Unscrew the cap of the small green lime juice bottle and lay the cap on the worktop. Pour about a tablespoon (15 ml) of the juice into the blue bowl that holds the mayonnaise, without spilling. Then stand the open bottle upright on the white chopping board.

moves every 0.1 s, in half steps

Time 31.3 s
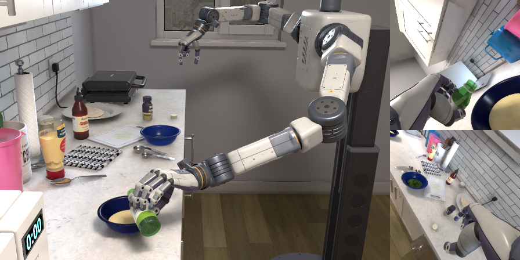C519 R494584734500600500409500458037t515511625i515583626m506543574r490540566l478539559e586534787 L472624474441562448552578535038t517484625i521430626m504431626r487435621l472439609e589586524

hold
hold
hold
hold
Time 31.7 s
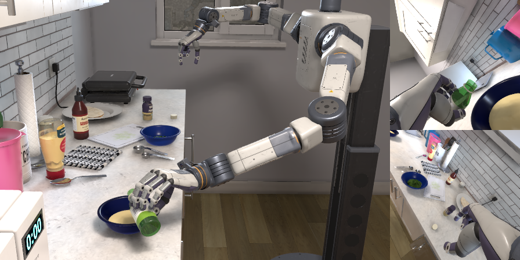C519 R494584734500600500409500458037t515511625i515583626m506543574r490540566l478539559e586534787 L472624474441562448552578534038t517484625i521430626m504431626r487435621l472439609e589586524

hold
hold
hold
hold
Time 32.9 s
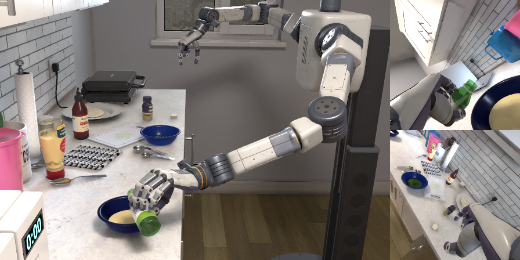C519 R494584734500600500409500458037t515511625i515583626m506543574r490540566l478539559e586534787 L472624474441562448552578535038t517484625i521430626m504431626r487435621l472439609e589586524

hold
hold
hold
hold
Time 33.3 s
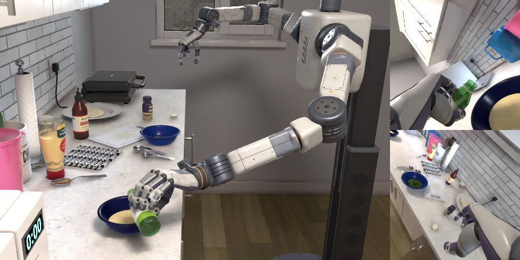C519 R494584734500600500409500458037t515511625i515583626m506543574r490540566l478539559e586534787 L472624474441562448552578535038t517484625i521430626m504431626r487435621l472439609e589586524

hold
hold
hold
hold
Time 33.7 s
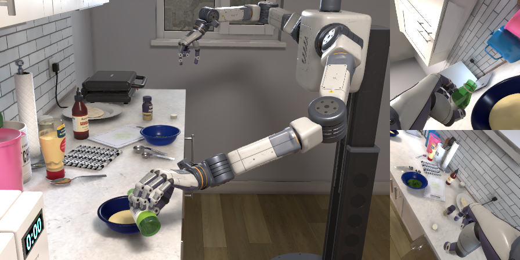C519 R494584734500600500409500458037t515511625i515583626m506543574r490540566l478539559e586534787 L472624474441562448552578534038t517484625i521430626m504431626r487435621l472439609e589586524

hold
hold
hold
hold
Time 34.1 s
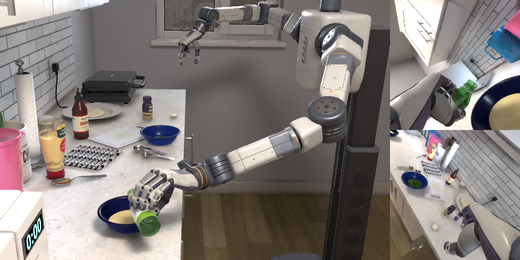C519 R494584734500600500409500458037t515511625i515583626m506543574r490540566l478539559e586534787 L472624474441562448552578534038t517484625i521430626m504431626r487435621l472439609e589586524

hold
hold
hold
hold
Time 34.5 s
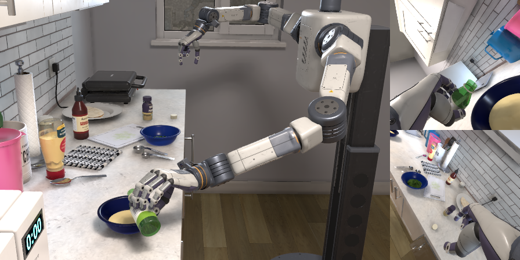C519 R494584734500600500409500458037t515511625i515583626m506543574r490540566l478539559e586534787 L472624474441562448552578534038t517484625i521430626m504431626r487435621l472439609e589586524

hold
hold
hold
hold
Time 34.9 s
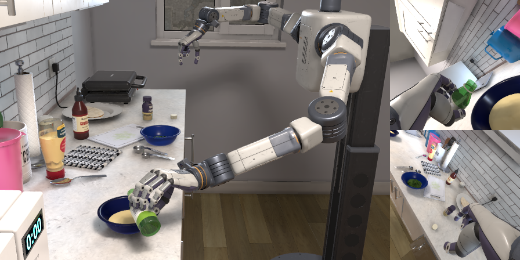C519 R494584734500600500409500458037t515511625i515583626m506543574r490540566l478539559e586534787 L472624474441562448552578535038t517484625i521430626m504431626r487435621l472439609e589586524

hold
hold
hold
hold
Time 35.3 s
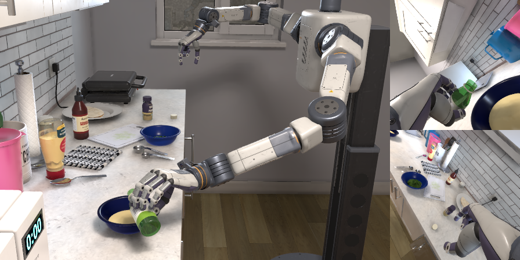C519 R494584734500600500409500458037t515511625i515583626m506543574r490540566l478539559e586534787 L472624474441562448552578534038t517484625i521430626m504431626r487435621l472439609e589586524

hold
hold
hold
hold
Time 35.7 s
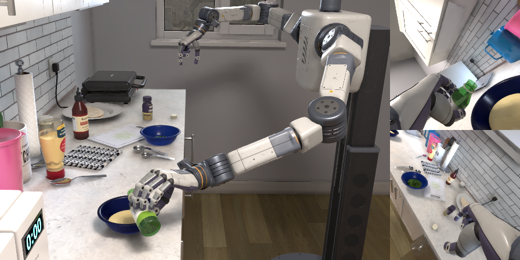C519 R494584734500600500409500458037t515511625i515583626m506543574r490540566l478539559e586534787 L472624474441562448552578534038t517484625i521430626m504431626r487435621l472439609e589586524

hold
hold
hold
hold
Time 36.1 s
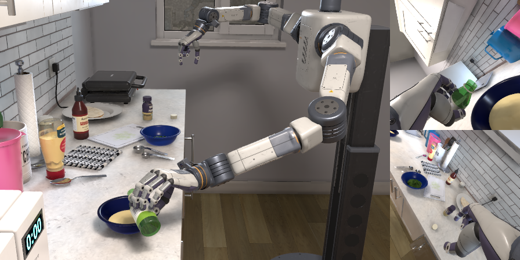C519 R494584734500600500409500458037t515511625i515583626m506543574r490540566l478539559e586534787 L472624474441562448552578534038t517484625i521430626m504431626r487435621l472439609e589586524

hold
hold
hold
hold
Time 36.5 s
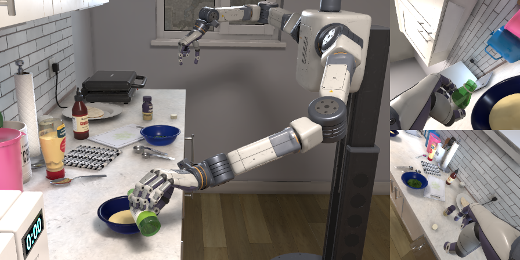C519 R494584734500600500409500458037t515511625i515583626m506543574r490540566l478539559e586534787 L472624474441562448552578534038t517484625i521430626m504431626r487435621l472439609e589586524

hold
hold
hold
hold
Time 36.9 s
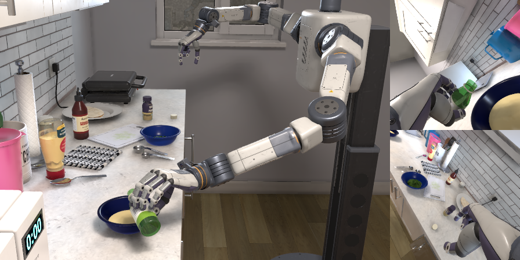C519 R494584734500600500409500458037t515511625i515583626m506543574r490540566l478539559e586534787 L472624474441562448552578535038t517484625i521430626m504431626r487435621l472439609e589586524

hold
hold
hold
hold
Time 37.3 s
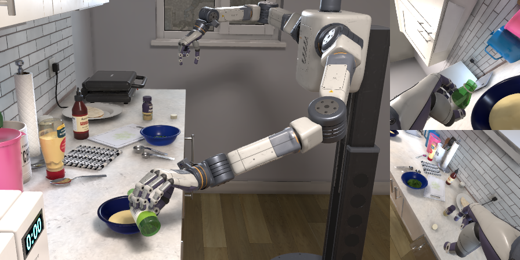C519 R494584734500600500409500458037t515511625i515583626m506543574r490540566l478539559e586534787 L472624474441562448552578535038t517484625i521430626m504431626r487435621l472439609e589586524

hold
hold
hold
hold
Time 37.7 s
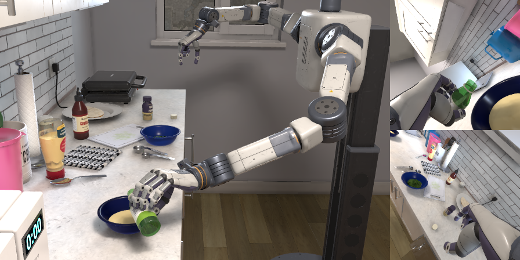C519 R494584734500600500409500458037t515511625i515583626m506543574r490540566l478539559e586534787 L472624474441562448552578534038t517484625i521430626m504431626r487435621l472439609e589586524

hold
hold
hold
hold
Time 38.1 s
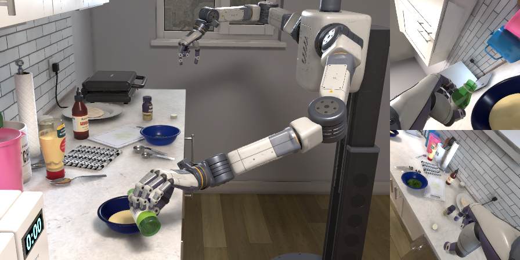C519 R494584734500600500409500458037t515511625i515583626m506543574r490540566l478539559e586534787 L472624474441562448552578534038t517484625i521430626m504431626r487435621l472439609e589586524

hold
hold
hold
hold
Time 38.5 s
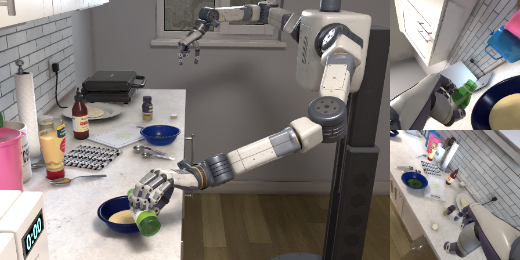C519 R494584734500600500409500458037t515511625i515583626m506543574r490540566l478539559e586534787 L472624474441562448552578535038t517484625i521430626m504431626r487435621l472439609e589586524

hold
hold
hold
hold
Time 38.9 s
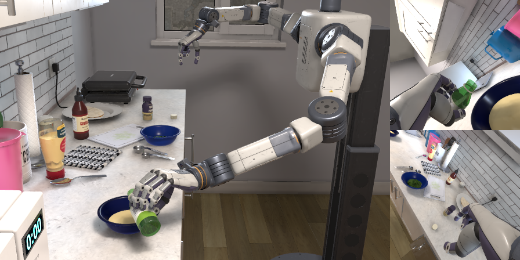C519 R494584734500600500409500458037t515511625i515583626m506543574r490540566l478539559e586534787 L472624474441562448552578535038t517484625i521430626m504431626r487435621l472439609e589586524

hold
hold
hold
hold
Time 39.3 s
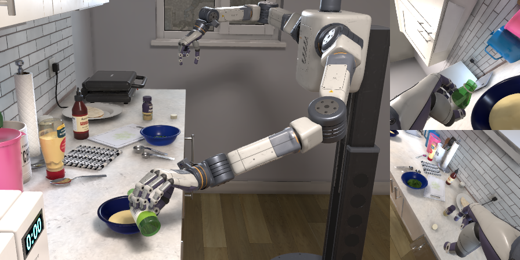C519 R494584734500600500409500458037t515511625i515583626m506543574r490540566l478539559e586534787 L472624474441562448552578535038t517484625i521430626m504431626r487435621l472439609e589586524

hold
hold
hold
hold
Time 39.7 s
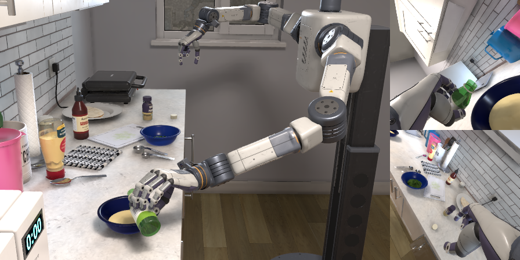C519 R494584734500600500409500458037t515511625i515583626m506543574r490540566l478539559e586534787 L472624474441562448552578535038t517484625i521430626m504431626r487435621l472439609e589586524

hold
hold
hold
hold
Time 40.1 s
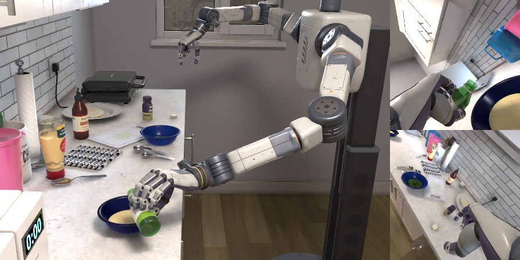C519 R494584734500600500409500458037t515511625i515583626m506543574r490540566l478539559e586534787 L472624474441562448552578535038t517484625i521430626m504431626r487435621l472439609e589586524

hold
hold
hold
hold
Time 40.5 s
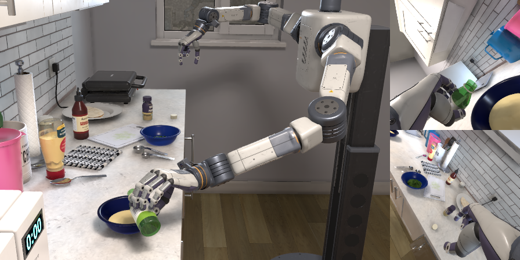C519 R494584734500600500409500458037t515511625i515583626m506543574r490540566l478539559e586534787 L472624474441562448552578535038t517484625i521430626m504431626r487435621l472439609e589586524

hold
hold
hold
hold
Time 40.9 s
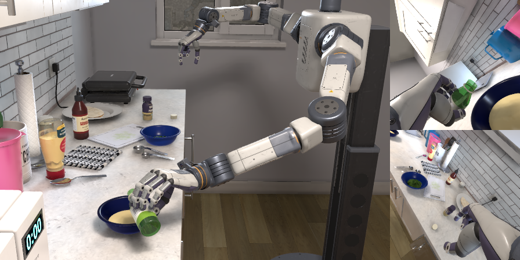C519 R494584734500600500409500458037t515511625i515583626m506543574r490540566l478539559e586534787 L472624474441562448552578535038t517484625i521430626m504431626r487435621l472439609e589586524

hold
hold
hold
L500500500497500499500
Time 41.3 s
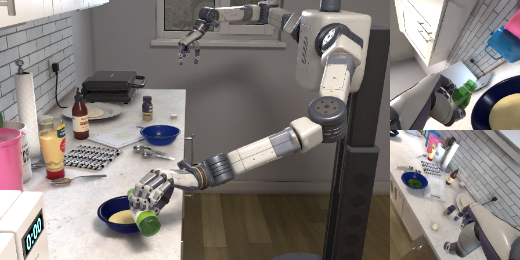C519 R494584734500600500409500458037t515511625i515583626m506543574r490540566l478539559e586534787 L472624474441562448552578534038t517484625i521430626m504431626r487435621l472439609e589586524

L498500501488500495500
L499500503481500490500
L497500504478500489500
L499500503479500491500
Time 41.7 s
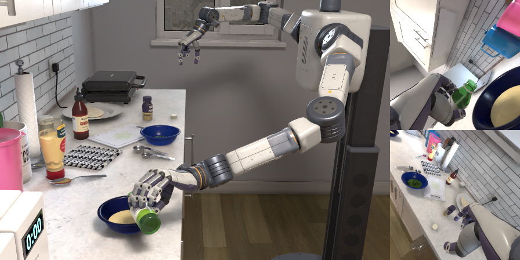C519 R494584734500600500409500458037t515511625i515583626m506543574r490540566l478539559e586534787 L472624474445558440557579524038t517484625i521430626m504431626r487435621l472439609e588586525

L499500503486500494500
L501500502491500496500
hold
hold
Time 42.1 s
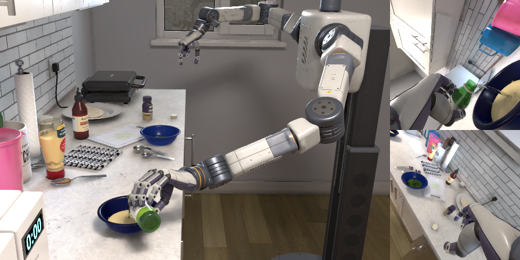C519 R494584734500600500409500458037t515511625i515583626m506543574r490540566l478539559e586534787 L472624474446556437559578520038t517484625i521430626m504431626r487435621l472439609e588586525

L500500500
hold
L501498497509500504500
L503498496521500509500
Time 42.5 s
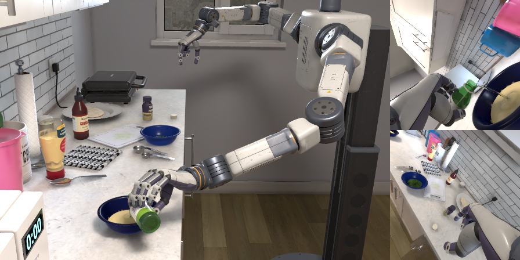C519 R494584734500600500409500458037t515511625i515583626m506543574r490540566l478539559e586534787 L472624474445558440557579523038t517484625i521430626m504431626r487435621l472439609e588586525

L504498495528500515500
L503498496530500514500
L501498497521500509500
L500498500510500506500
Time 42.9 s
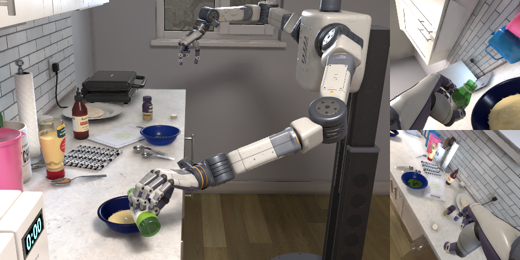C519 R494584734500600500409500458037t515511625i515583626m506543574r490540566l478539559e586534787 L472624473440563450551578537038t517484625i521430626m504431626r487435621l472439609e589586524

hold
hold
hold
hold
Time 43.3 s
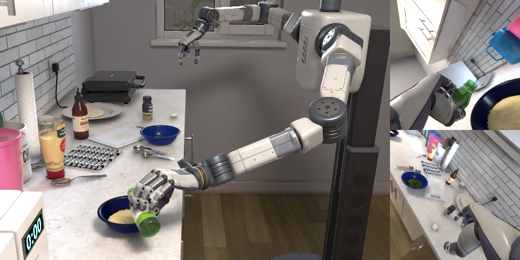C519 R494584734500600500409500458037t515511625i515583626m506543574r490540566l478539559e586534787 L472624473440562450550578537038t517484625i521430626m504431626r487435621l472439609e589586524

hold
hold
hold
hold
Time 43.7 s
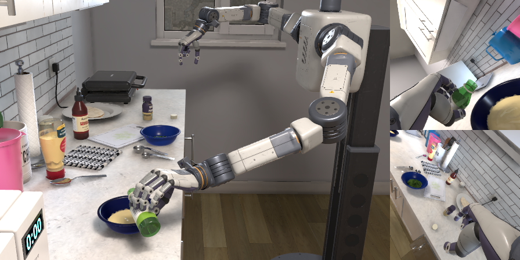C519 R494584734500600500409500458037t515511625i515583626m506543574r490540566l478539559e586534787 L472624473440562450550578537038t517484625i521430626m504431626r487435621l472439609e589586524

hold
hold
hold
hold
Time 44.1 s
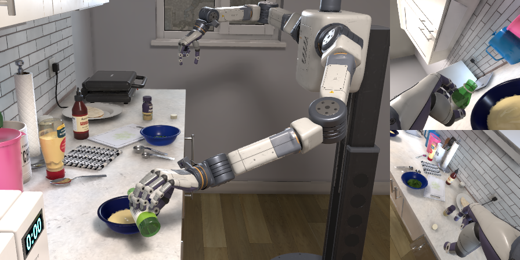C519 R494584734500600500409500458037t515511625i515583626m506543574r490540566l478539559e586534787 L472624473440562450550578537038t517484625i521430626m504431626r487435621l472439609e589586524

hold
hold
L499486507511500503500
L499472514520500508500e512480485
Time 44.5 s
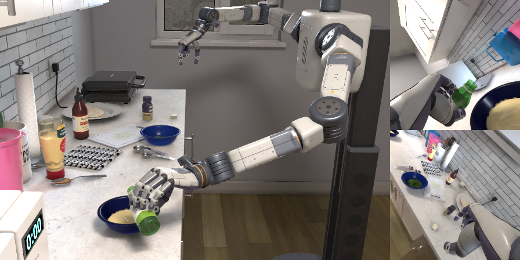C519 R494584734500600500409500458037t515511625i515583626m506543574r490540566l478539559e586534787 L472623475439564453549577541038t517484625i521430626m504431626r487435621l472439609e590586524

L496460522527500513500e515474481
L494458531533502514500
L489464549537504514500
L485472567536506513500
